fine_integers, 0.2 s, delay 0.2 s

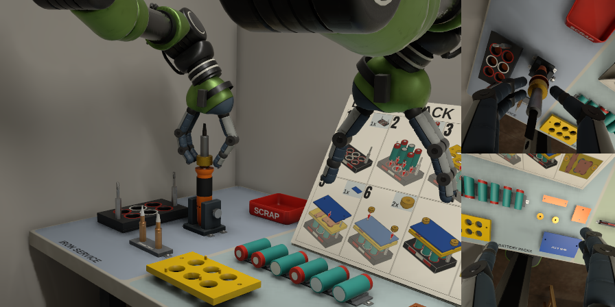R 518 22 1003, 4 2 -100, 44 -90 0, 126, tips 0 -75 146, 12 74 147, -12 74 147. L 545 492 945, -5 8 -100, 55 -83 -9, 36, tips 0 28 145, 12 -26 147, -12 -26 147. Base. Camera -47 -471 1178, 55 81 -20, 83 -56 1
51825,2230,100250,-30493,-7115,-727,12610,0,-7484,14560,1151,7361,14675,-1152,7361,14675,54532,49162,94460,-29213,-8766,364,3610,0,2751,14550,1152,-2573,14659,-1151,-2564,14659,0,0,0

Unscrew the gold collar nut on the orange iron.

51809,2193,100260,-30484,-7114,-741,12610,0,-7483,14560,1151,7361,14675,-1152,7361,14675,54419,49101,94450,-29944,6182,-237,3616,0,2721,14562,1151,-2613,14667,-1152,-2562,14664,-12,5,1
